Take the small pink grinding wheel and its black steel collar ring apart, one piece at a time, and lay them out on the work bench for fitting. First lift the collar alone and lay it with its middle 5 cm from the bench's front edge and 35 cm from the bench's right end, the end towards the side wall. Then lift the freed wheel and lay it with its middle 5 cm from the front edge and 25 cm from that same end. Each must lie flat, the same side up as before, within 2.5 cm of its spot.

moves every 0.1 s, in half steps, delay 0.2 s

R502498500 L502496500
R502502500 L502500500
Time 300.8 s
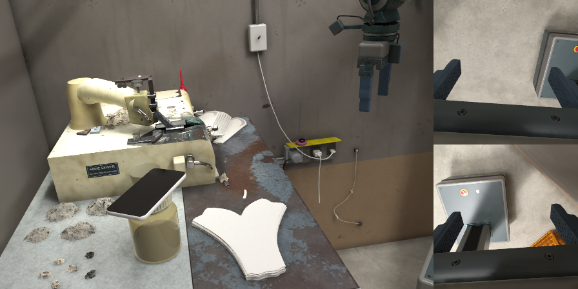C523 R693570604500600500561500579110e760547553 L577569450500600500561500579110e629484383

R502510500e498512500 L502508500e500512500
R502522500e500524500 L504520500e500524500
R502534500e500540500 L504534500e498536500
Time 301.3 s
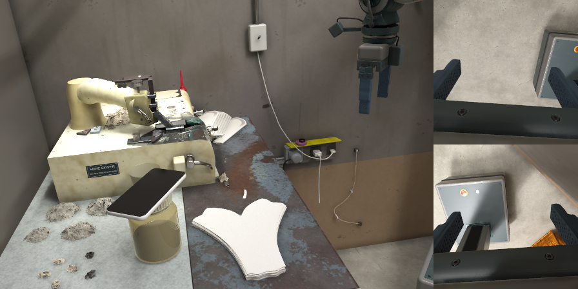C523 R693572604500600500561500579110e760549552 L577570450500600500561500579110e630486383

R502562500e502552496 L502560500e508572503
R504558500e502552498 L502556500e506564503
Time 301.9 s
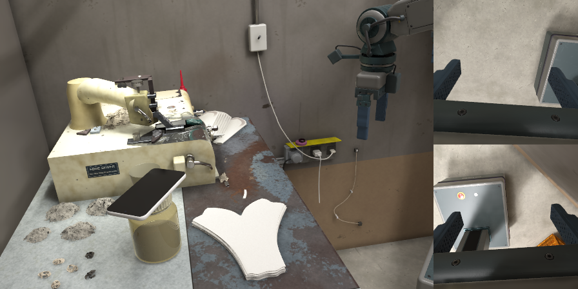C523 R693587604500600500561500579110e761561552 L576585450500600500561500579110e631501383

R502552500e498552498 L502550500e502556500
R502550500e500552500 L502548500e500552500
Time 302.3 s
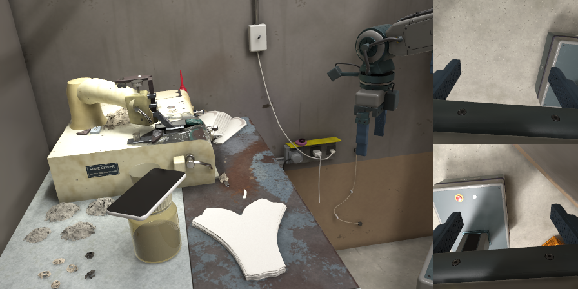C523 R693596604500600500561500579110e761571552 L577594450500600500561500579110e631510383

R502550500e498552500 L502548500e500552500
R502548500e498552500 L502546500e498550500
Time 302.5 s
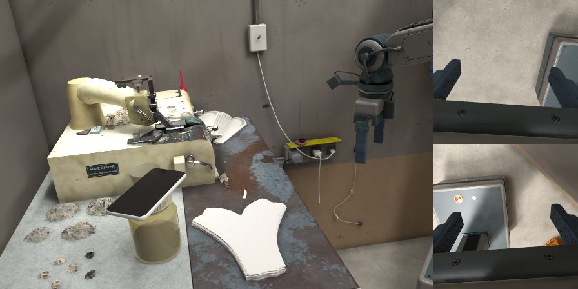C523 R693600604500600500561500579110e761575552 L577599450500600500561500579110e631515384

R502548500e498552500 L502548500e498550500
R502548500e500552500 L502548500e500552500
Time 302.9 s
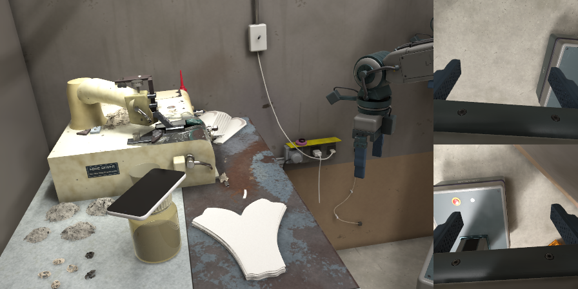C523 R693609604500600500561500579110e761584552 L577607450500600500561500579110e631524383

R502544500e498552502 L502542500e494540497
R502534500e496548501 L502532500e491526495
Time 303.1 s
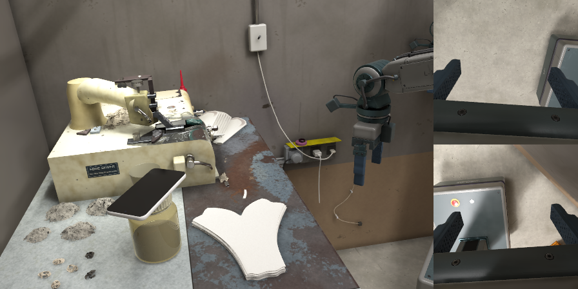C523 R693614604500600500561500579110e761588552 L577612450500600500561500579110e631528383

R502520500e496534501 L502518500e490514497
L502506500
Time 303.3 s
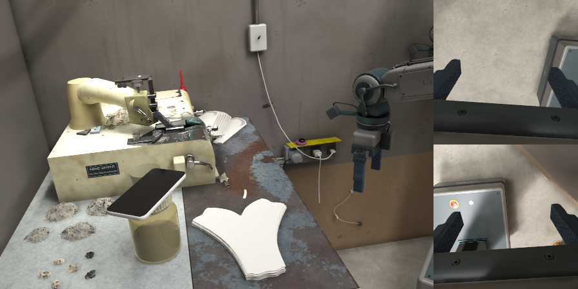C523 R693618604500600500561500579110e761593552 L577616450500600500561500579110e630532383

hold
hold
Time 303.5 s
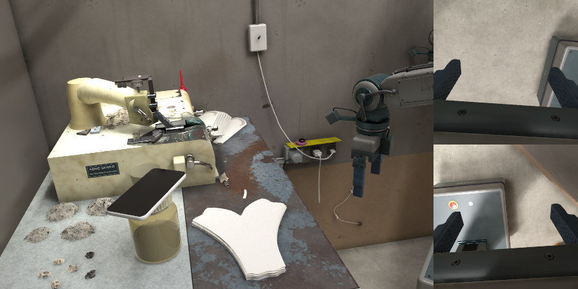C523 R693620604500600500561500579110e760597552 L577618450500600500561500579110e629534383

L502502518502502502500
L501504540504504502493
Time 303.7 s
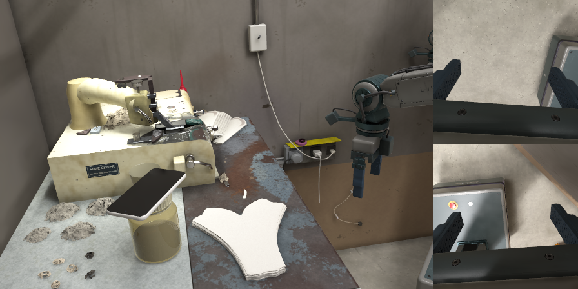C523 R693620604500600500561500579110e760597553 L577619450500600500561500579110e629534383

L499510576506508503500
L497514604509512505485
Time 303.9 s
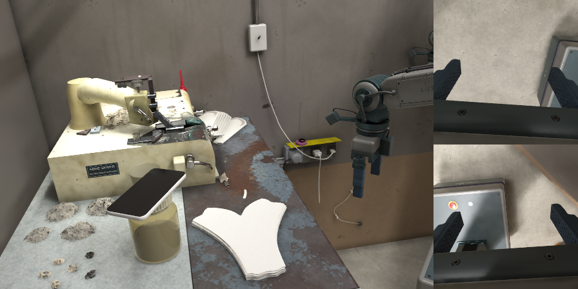C523 R693620604500600500561500579110e760597553 L577619450500600500562500579110e630535383

L496518627511516507500
L496520634513520508476
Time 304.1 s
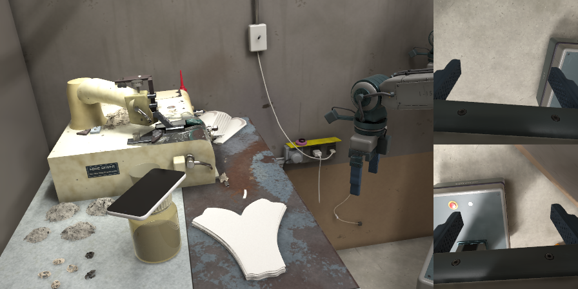C523 R693620604500600500561500579110e760597552 L576620456499600502563499578110e632544386

L497520639515522510500
L497520641517524510490
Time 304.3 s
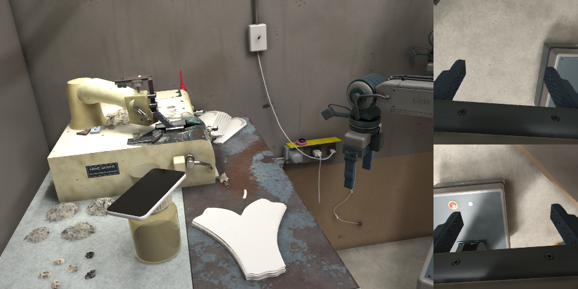C523 R693620604500600500561500579110e760597552 L576621466498600505566498575095e636558395

L497518641519526510500
L497518641521526511490
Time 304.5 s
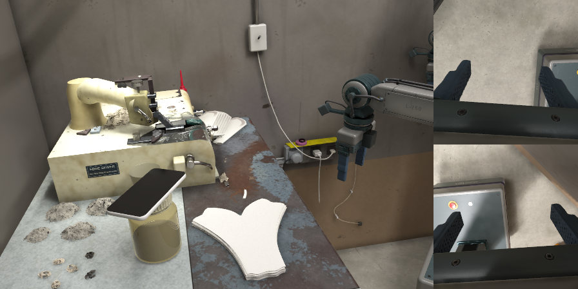C523 R693620604500600500561500579110e760597552 L575623478496599509571496570085e639571407

L495518640521528511500
L497518641523528513491
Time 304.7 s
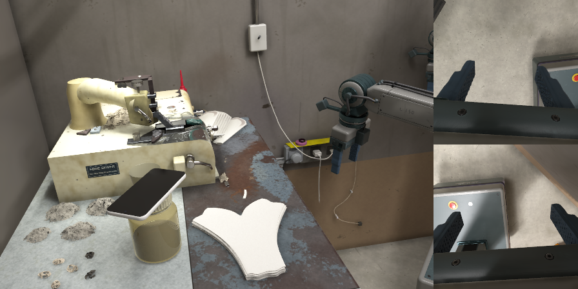C523 R693620604500600500561500579110e760597552 L575625490494599515576495564075e642580418

L497518641523530513500
L497518641523528513492
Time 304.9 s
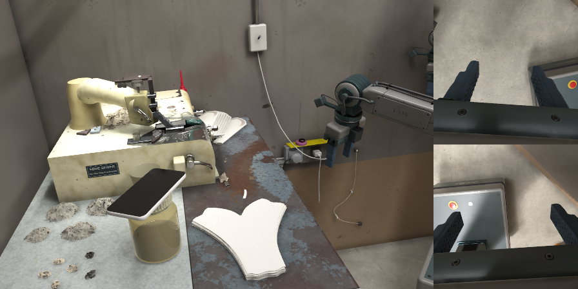C523 R693620604500600500561500579110e760597552 L574627502493597522582493558065e644586430

L497516641523528513500
L499516641523528513494
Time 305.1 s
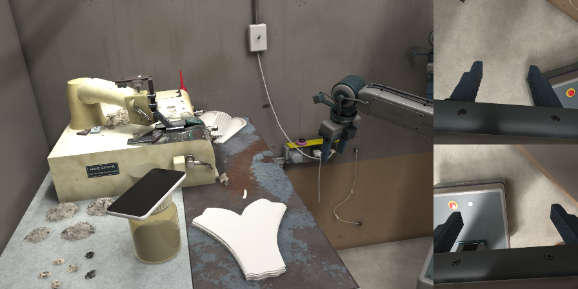C523 R693621604500600500561500579110e760597552 L574629514492595529587493550056e646590440

L499516639521528513500
L499518639521528511500
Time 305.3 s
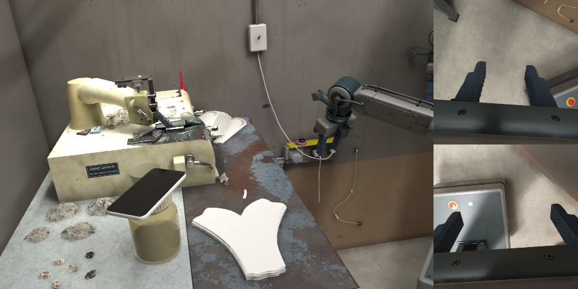C523 R693620604500600500561500579110e760597552 L573631526491593536591493542048e648593451

L499518639519528510500
L499518637519526510500
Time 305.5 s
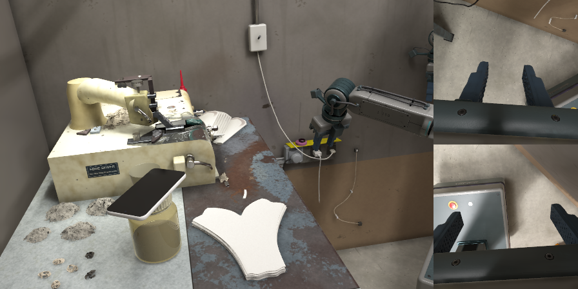C523 R693621604500600500561500579110e760597552 L573632538491590543594494533042e649594460

L499520637519524510500
L499522635517520510497
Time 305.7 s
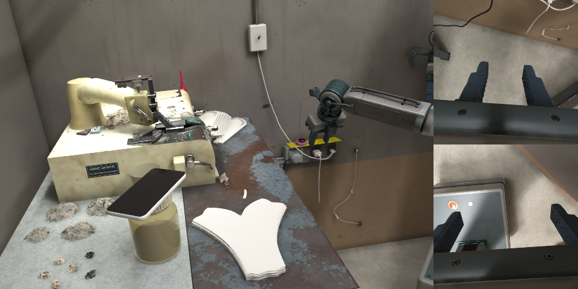C523 R693621604500600500561500579110e760597552 L573634550492587548597495525042e649594470

L501524635515518508500
L502526633513516508500
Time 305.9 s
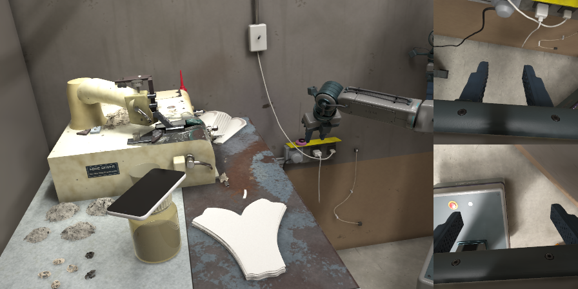C523 R693621604500600500561500579110e760597552 L572636562494584554598497517042e648593479

L504528628509512505500
L506530616
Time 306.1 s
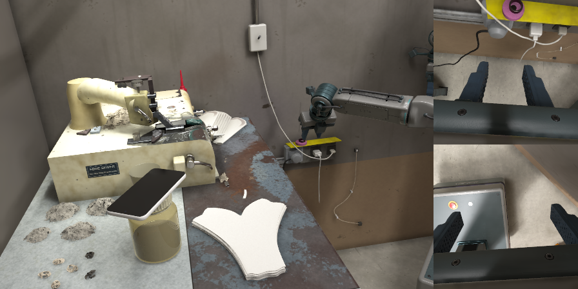C523 R693621604500600500561500579110e760597552 L572639574495581558599498511042e647591487

L507526592
L506518565
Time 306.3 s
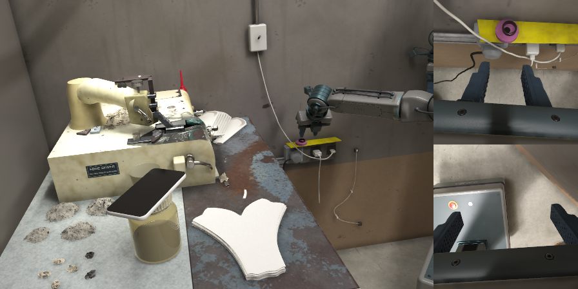C523 R693621604500600500561500579110e760597552 L572641586496579561600500507039e645588496

L504510537
hold
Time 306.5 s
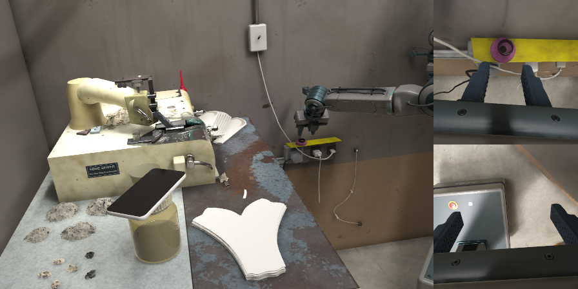C523 R693621604500600500561500579110e760597552 L573644595497579561600500506039e642584503

hold
hold
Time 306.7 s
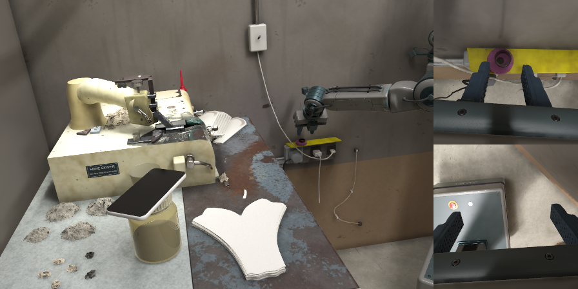C523 R693621604500600500561500579110e760597552 L573645599496579561600500506039e641582506

hold
hold
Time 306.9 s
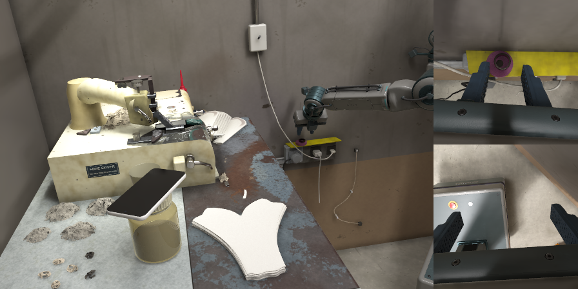C523 R693621604500600500561500579110e760597552 L573646600496579561600500506039e641582507

hold
L500496496
L500494496
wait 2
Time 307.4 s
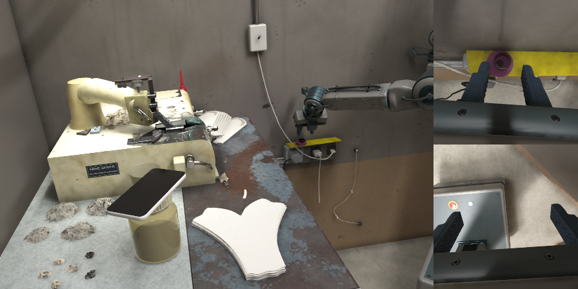C523 R693621604500600500561500579110e760597552 L573646600496579561600500506039e641582507

hold
L497510508
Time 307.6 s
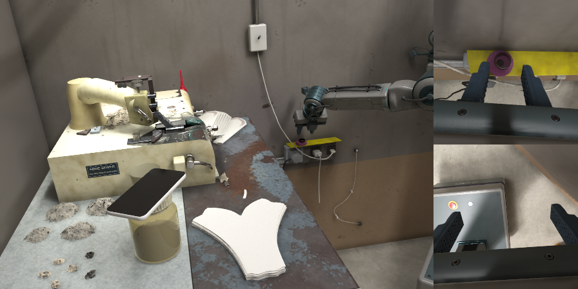C523 R693621604500600500561500579110e760597552 L573645600496579561600500506039e641582507

L496524520
L492536529
L494540533
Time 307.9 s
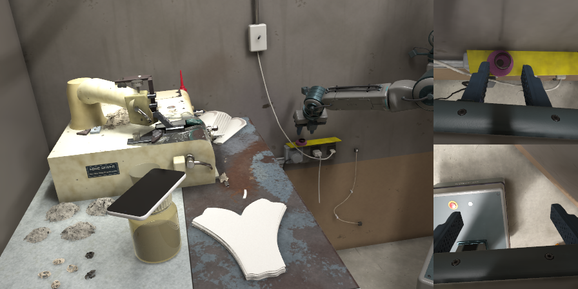C523 R693621604500600500561500579110e760597552 L573646600496579561600500506039e641582507

L497534526
L500522518
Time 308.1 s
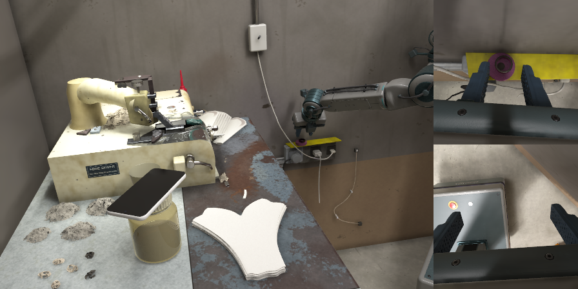C523 R693621604500600500561500579110e760597552 L572649602496579561600500506039e638579510

L501510508
hold
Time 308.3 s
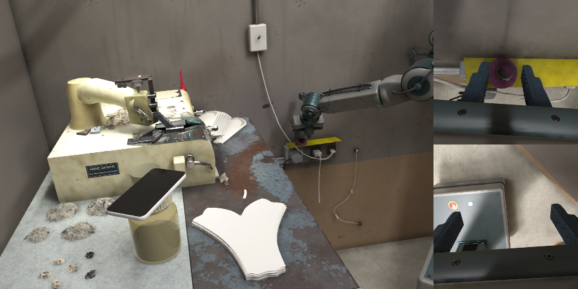C523 R693621604500600500561500579110e760597552 L572653605496579561600500506039e635576513

hold
L502498498500500500482
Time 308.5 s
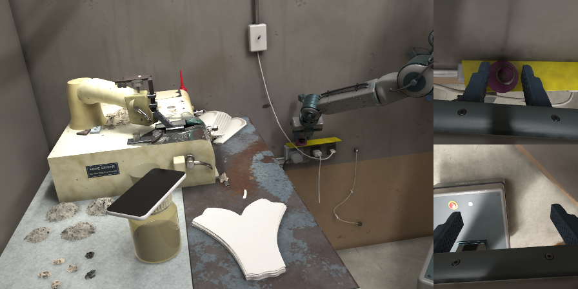C523 R693621604500600500561500579110e760597552 L572654606496579561600500506039e633574515

hold
hold
hold
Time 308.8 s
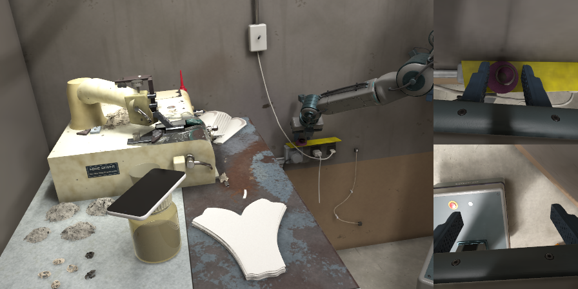C523 R693621604500600500561500579110e760597552 L572654606496579561600500506039e633573515

hold
hold
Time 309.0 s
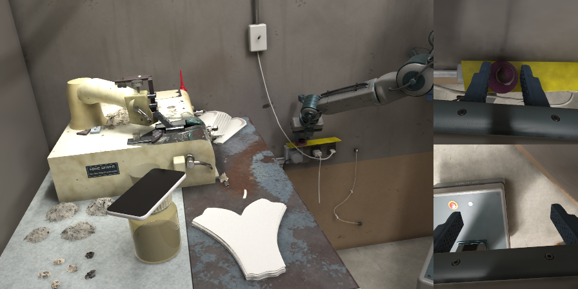C523 R693621604500600500561500579110e760597552 L572654606496579561600500506026e633574515

L502494498
L501488494
L502480486
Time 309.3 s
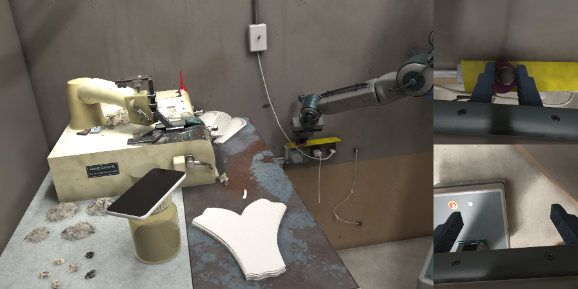C523 R693621604500600500561500579110e760597552 L572654606496579561600500506026e633574515

L501466474
L502456466
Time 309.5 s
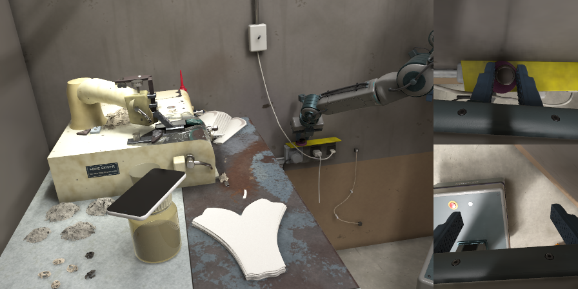C523 R693621604500600500561500579110e760597552 L572654606496579561600500506026e633574514

L502456466
L503464472
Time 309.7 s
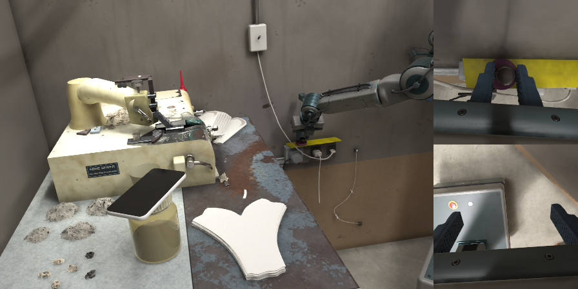C523 R693621604500600500561500579110e760597552 L572652604496579561600500506026e635576512

L502476484
L501488492
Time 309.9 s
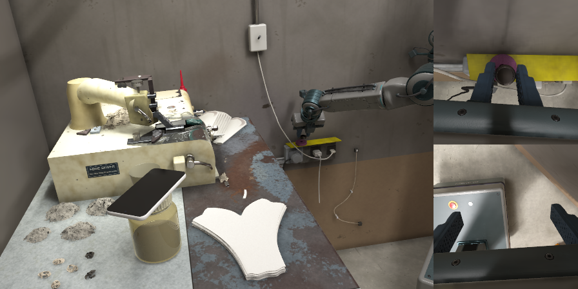C523 R693621604500600500561500579110e760597552 L572648601496579561600500506026e638580509

hold
hold
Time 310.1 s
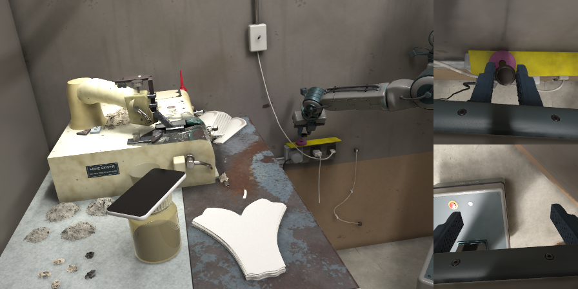C523 R693621604500600500561500579110e760597552 L572646600496579561600500506026e640581507

hold
L500486484502500500504
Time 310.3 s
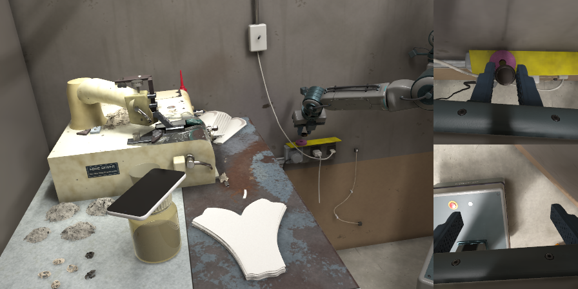C523 R693621604500600500561500579110e760597552 L572646599496579561600500506026e640581507

L496472467
L493452441
L489436422
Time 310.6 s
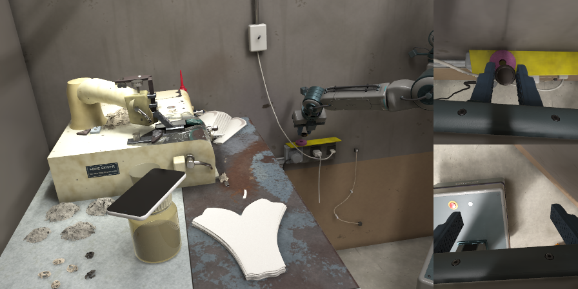C523 R693621604500600500561500579110e760597552 L572645599496579561600500506026e640582506

L487424406500496500500
L484418399500492500500
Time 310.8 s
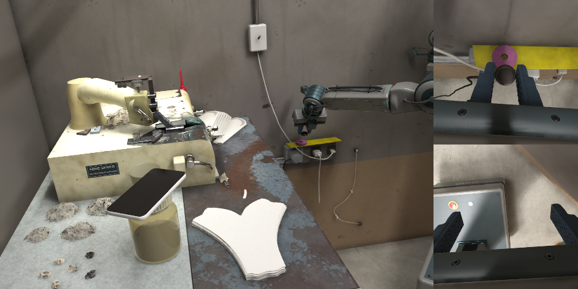C523 R693621604500600500561500579110e760597552 L571642595496579562600500506026e642584503

L484416397500488500500
L483416395500488500500
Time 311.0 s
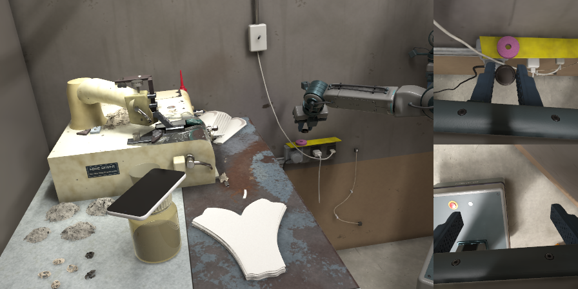C523 R693621604500600500561500579110e760597552 L570636587496579562600500507026e643587496

L481418395500486500500
L477422392500484500500
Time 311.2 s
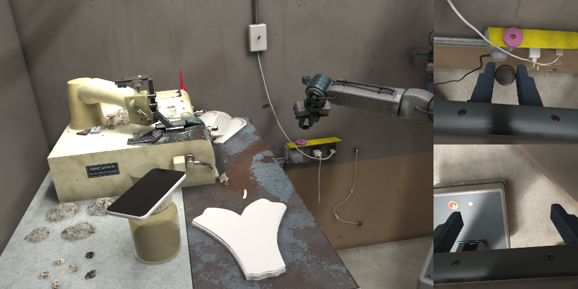C523 R693621604500600500561500579110e760597552 L569629578493579561600501510026e644589489

L473426390500482498500
L469430389500482498500
